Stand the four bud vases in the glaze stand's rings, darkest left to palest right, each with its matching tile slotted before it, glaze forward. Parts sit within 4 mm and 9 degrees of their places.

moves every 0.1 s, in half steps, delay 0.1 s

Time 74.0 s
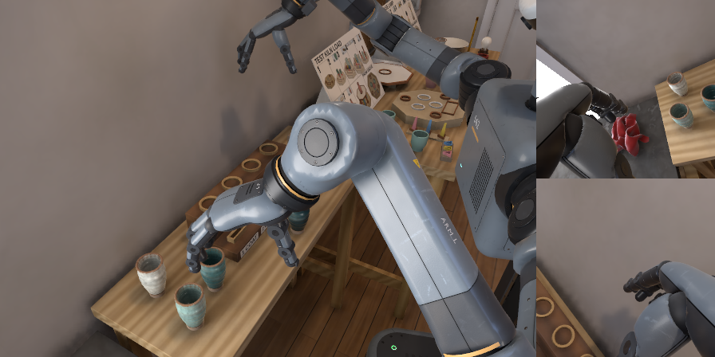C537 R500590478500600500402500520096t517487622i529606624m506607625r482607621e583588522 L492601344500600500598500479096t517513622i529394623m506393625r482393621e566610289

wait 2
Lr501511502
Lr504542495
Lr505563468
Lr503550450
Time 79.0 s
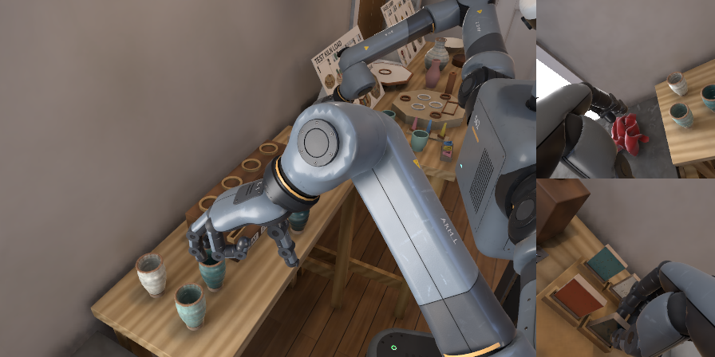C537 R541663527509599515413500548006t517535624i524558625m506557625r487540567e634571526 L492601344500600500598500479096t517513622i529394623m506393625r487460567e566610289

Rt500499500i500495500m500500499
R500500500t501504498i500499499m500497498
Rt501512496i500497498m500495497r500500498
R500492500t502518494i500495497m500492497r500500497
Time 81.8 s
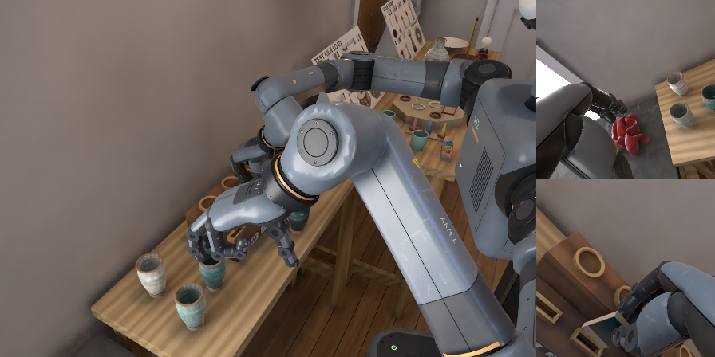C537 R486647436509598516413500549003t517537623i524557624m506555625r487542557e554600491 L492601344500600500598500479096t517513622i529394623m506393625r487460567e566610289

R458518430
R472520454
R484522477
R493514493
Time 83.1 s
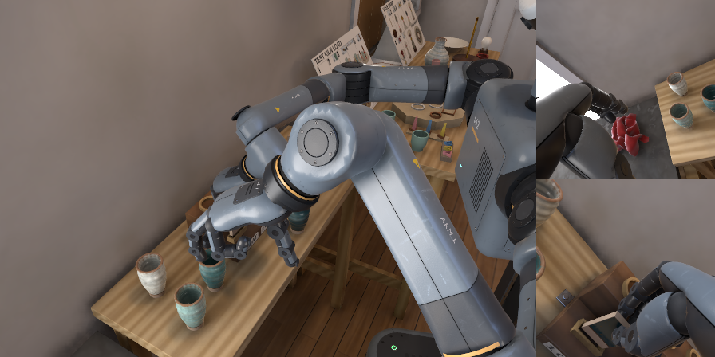C537 R479653424507598519409499541003t517537623i524557624m506555625r486543557e550602479 L492601344500600500598500479096t517513622i529394623m506393625r487460567e566610289

R500510500
R500512500
R500512500
R500510500
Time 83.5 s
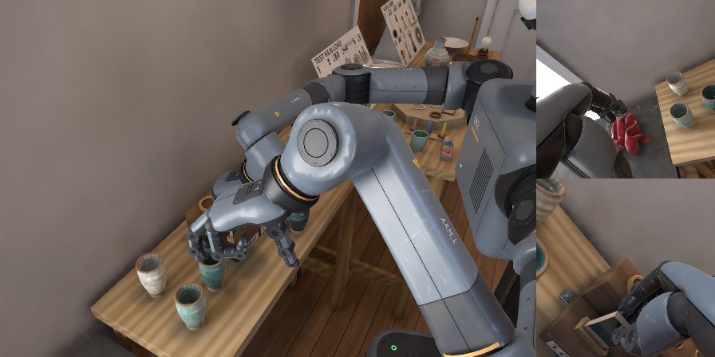C537 R479656424507598519409499541003t517537623i524557624m506555625r486543557e550603479 L492601344500600500598500479096t517513622i529394623m506393625r487460567e566610289

R500508500
R500506500
hold
hold
hold
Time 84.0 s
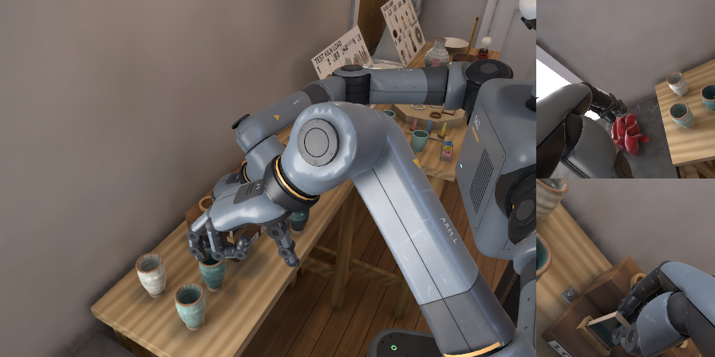C537 R479657424507598519409499541003t517537623i524557624m506555625r486543557e550604479 L492601344500600500598500479096t517513622i529394623m506393625r487460567e566610289

Rt500509498i500496499m500495498
R500500500t500501500i500499500m500499500
Rt500499500i500501500m500501500
R500500502t500499500i500502500m500502500
R500496502t500498500i500502500m500502500
R502490500i500503500m500503500
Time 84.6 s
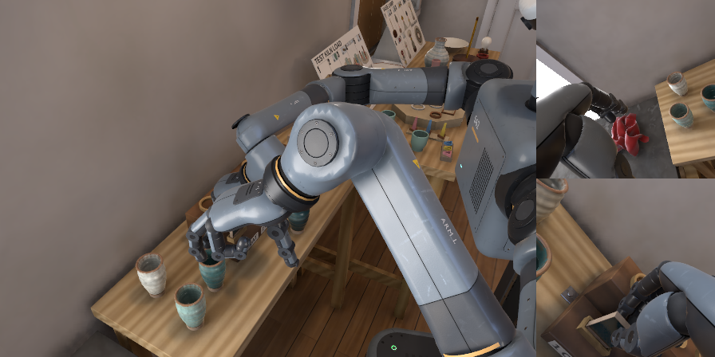C537 R479657424507598519409499541008t516534624i525559624m506557625r486543557e550604479 L492601344500600500598500479096t517513622i529394623m506393625r487460567e566610289

R502472502t500492500i501508500m500509500r500499503
R505458510m500509500r500498506
R518462545r500498507e514490547
R531476580r500499505e529500580
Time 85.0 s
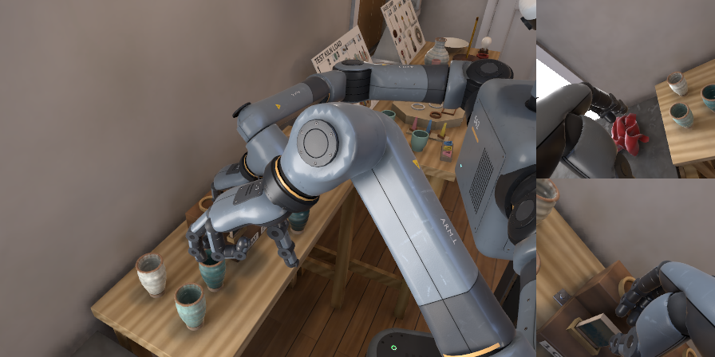C537 R481650428507598519409499541023t516527624i525567624m506566625r487541562e551601484 L492601343500600500598500479096t517513622i529394623m506393625r487460567e566610289

R537490599r500499504
R537494603498502498500
R539498601
R539498599500502500500
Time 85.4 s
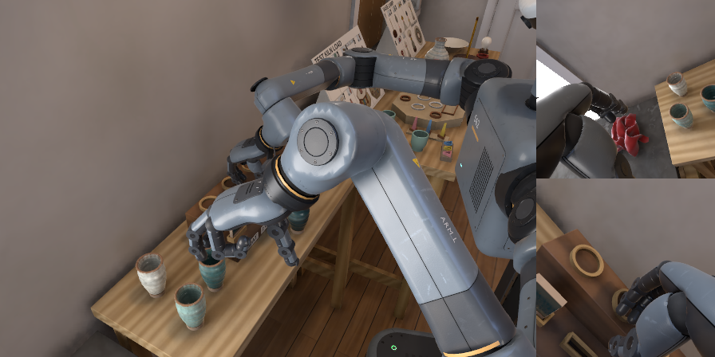C537 R488648448507598517409499542024t516527624i525567624m506567625r487540566e559600499 L492601344500600500598500479096t517513622i529394623m506393625r487460567e566610289

R539498599500504500500
R539498599
R539498601500502498500
R539498599
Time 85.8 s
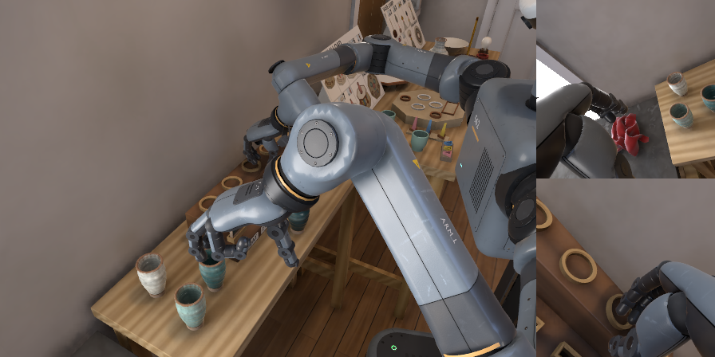C537 R498648473507598517410499544024t516526624i525567624m506567625r487540566e578597520 L492601344500600500598500479096t517513622i529394623m506393625r487460567e566610289

R539498599500502500500
R539498599
R537496599500502498500
R537498599498502498500
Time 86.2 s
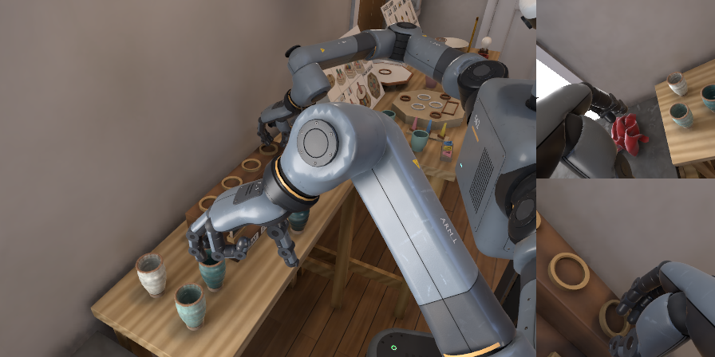C537 R505648492508598517410499544024t516526624i525567624m506567625r487540566e592594528 L492601344500600500598500479096t517513622i529394623m506393625r487460567e566610289

R539502599498502500500
R539506597500502500500
R534512589500502500500
R529520576
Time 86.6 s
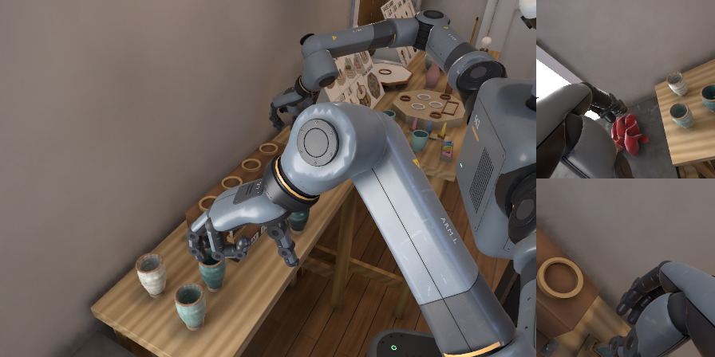C537 R514649516508598516411500546024t516526624i525567624m506567625r487540566e614587532 L492601344500600500598500479096t517513622i529394623m506393625r487460567e566610289

R519526551500502500500
R510526527
R505516512
hold
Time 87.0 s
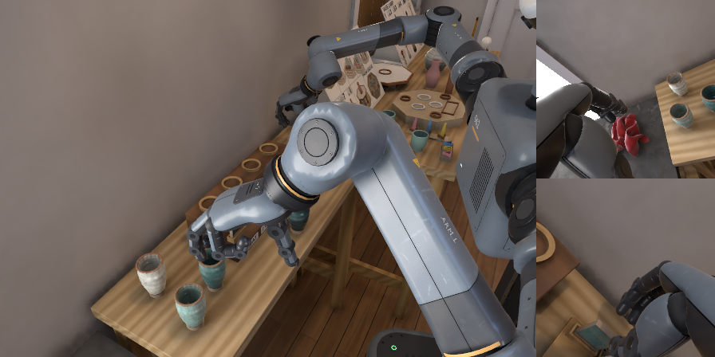C537 R517654523508598515411500547024t516526624i525567624m506567625r487540566e618586532 L492601344500600500598500479096t517513622i529394623m506393625r487460567e566610289

hold
hold
R498520500t501506500i500496500m500494499
R498540500
R500540500t500505500i500495500m500494500
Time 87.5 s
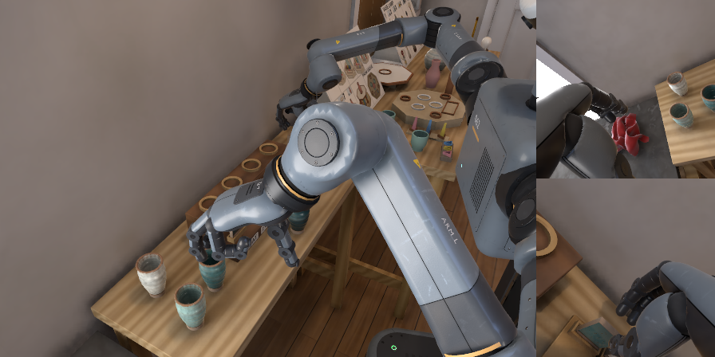C537 R517658523508598515411500547016t517531624i525565625m506563624r487540566e617587533 L492601344500600500598500479096t517513622i529394623m506393625r487460567e566610289

R500530502t500505500i500495500m500495500
R500516500t500505500i500495500m500495500
Rt500505500i500495500m500495500
Rt500505500i500495500m500495500
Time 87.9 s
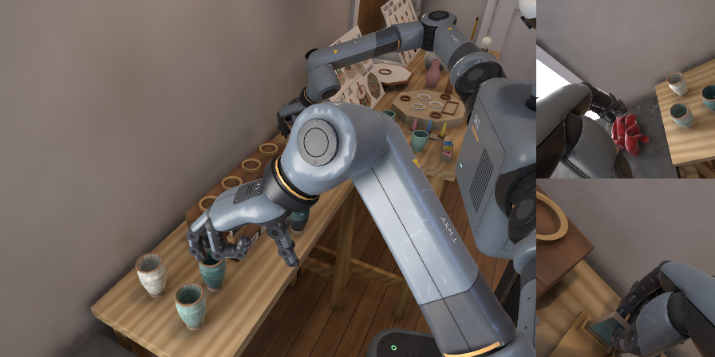C537 R517662523508598515412500547006t517535624i525559625m506557625r487540566e616589533 L492601344500600500598500479096t517513622i529394623m506393625r487460567e566610289

Rt500500499i500495500m500500499
Rt501506498i500498499m500498498
R500502502t501513496i500496498m500495498r500501498
Rt502519494i500494497m500492497r500500497
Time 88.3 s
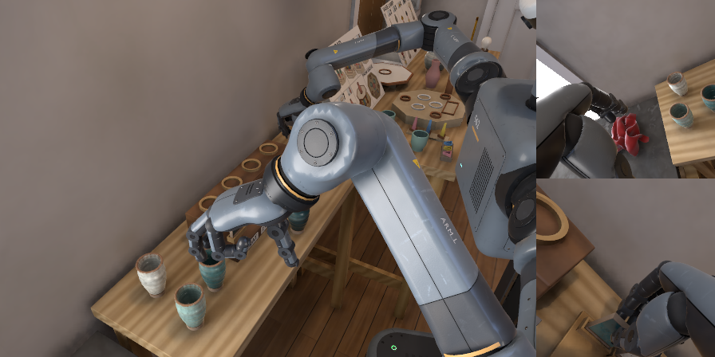C537 R517663523508598515412500547004t517536624i524557625m506556624r487540566e616589533 L492601344500600500598500479096t517513622i529394623m506393625r487460567e566610289

R502500500t502518494i499492497r500500497
R502494500m500491496r500500497
R500482500i499491497r500500497
R498458498r500500497
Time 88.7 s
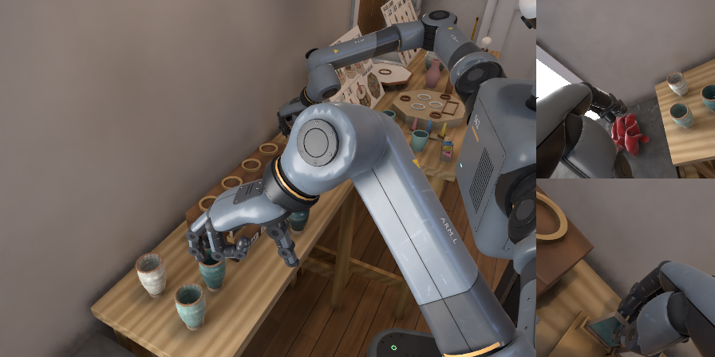C537 R517662524508598515412500547003t517538624i524558625m506556625r487540562e617588533 L492601344500600500598500479096t517513622i529394623m506393625r487460567e566610289

R497434492r500500497
R494414476
R488410455r500501498
R478424434
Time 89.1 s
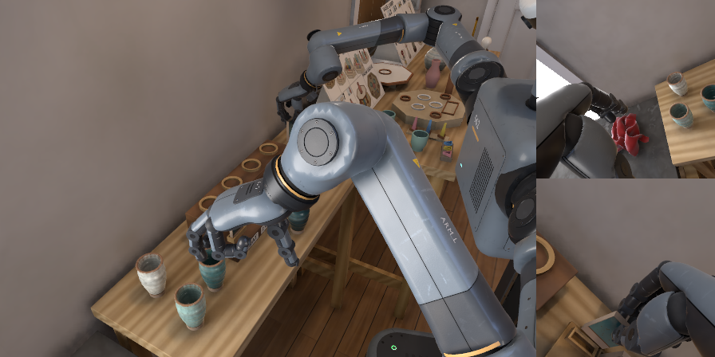C537 R516646520508598516412500547003t517537624i524557625m506556625r487540559e618585532 L492601344500600500598500479096t517513622i529394623m506393625r487460567e566610289

R470444416
R465462405r500501499
R465476397
R464488395
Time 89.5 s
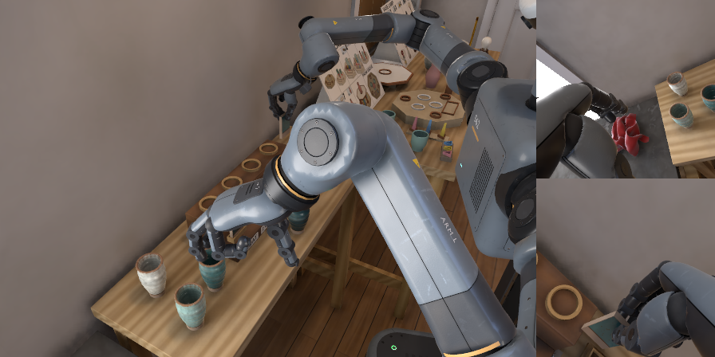C537 R509635498508598516412500547003t517537624i524557625m506556625r487542557e601588530 L492601344500600500598500479096t517513622i529394623m506393625r487460567e566610289

R466496395
R467504397
R465508397
R465512397
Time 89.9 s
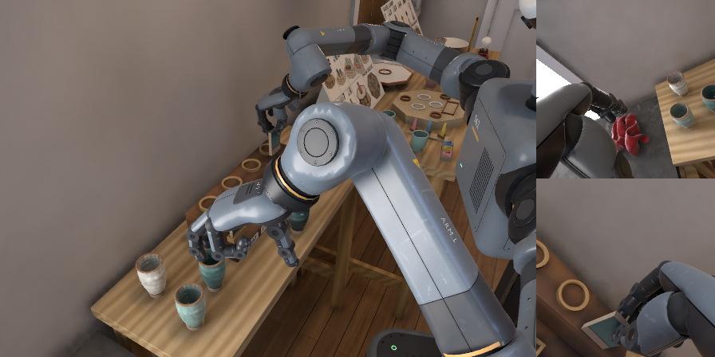C537 R501635475508598516412500547003t517537624i524557625m506556625r487542557e580593521 L492601344500600500598500479096t517513622i529394623m506393625r487460567e566610289

R465518397
R467526399
R469536404
R475548422
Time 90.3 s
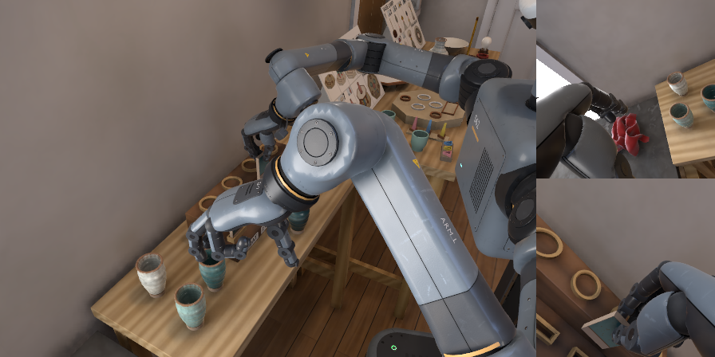C537 R493641452509598516412500547003t517537624i524557625m506556625r487542557e564596507 L492601344500600500598500479096t517513622i529394623m506393625r487460567e566610289

R481554443498500502500
R491548471
R497534490
R500518498
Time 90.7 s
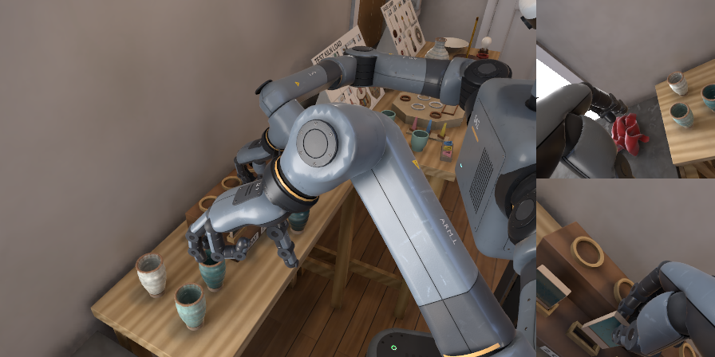C537 R491651444508598516412500547003t517537624i524557625m506556625r487542557e559601500 L492601344500600500598500479096t517513622i529394623m506393625r487460567e566610289

hold
hold
hold
hold
R502502500502496500500
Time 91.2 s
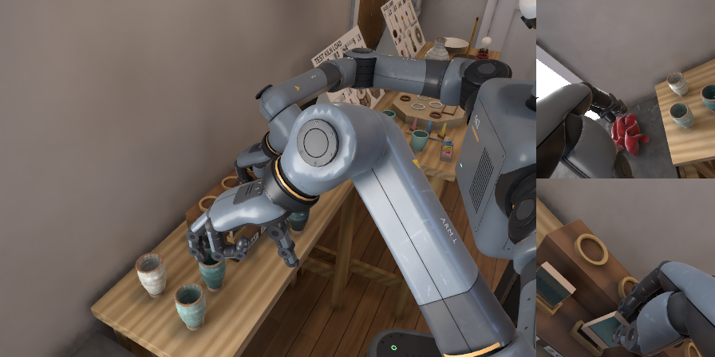C537 R491652444508599515412500547003t517537624i524557625m506556625r487542557e559601500 L492601344500600500598500479096t517513622i529394623m506393625r487460567e566610289

R504506500506492501500
R502508500504494502500
R500510500
R500512500
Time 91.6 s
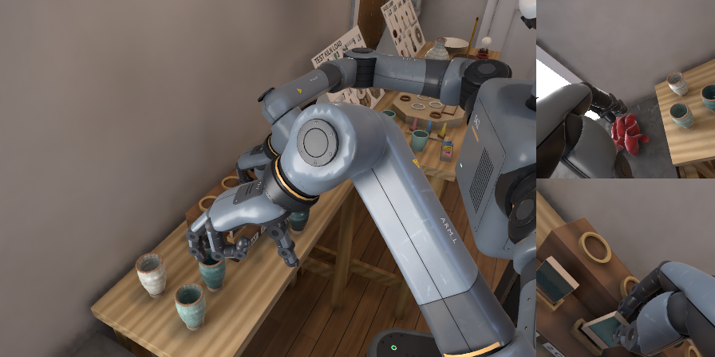C537 R491653444506598518410498543003t517537624i524557625m506556625r487542557e559601501 L492601344500600500598500479096t517513622i529394623m506393625r487460567e566610289

R500510500
R500510500
R500510500
R500510500
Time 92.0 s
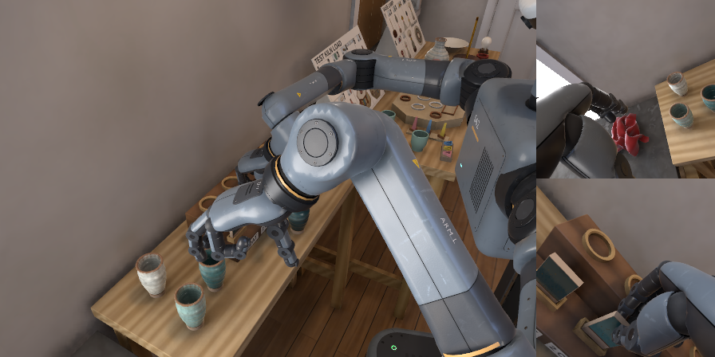C537 R491655444506598518410498543003t517537624i524557625m506556625r487542557e559602500 L492601344500600500598500479096t517513622i529394623m506393625r487460567e566610289

R502510500
R502506500
hold
hold
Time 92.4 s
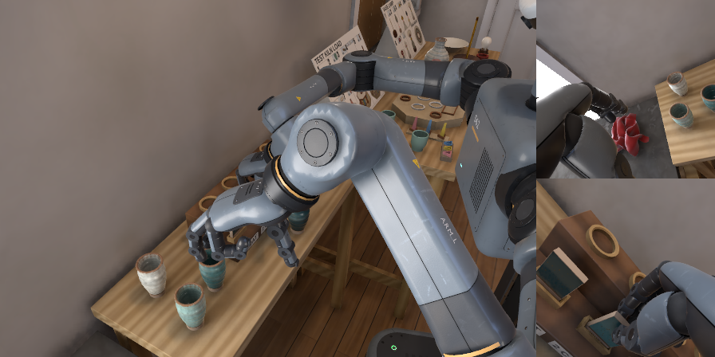C537 R491657444506598518410498543003t517537624i524557625m506556625r487542557e559603500 L492601344500600500598500479096t517513622i529394623m506393625r487460567e566610289

Rt501509497i500495498m500496498
R500498500t501500500i500499500m500499500
Rt500499500i500501500m500501500
Rt500499500i500502500m500502500
R500496500t500499500i500502500m500502500
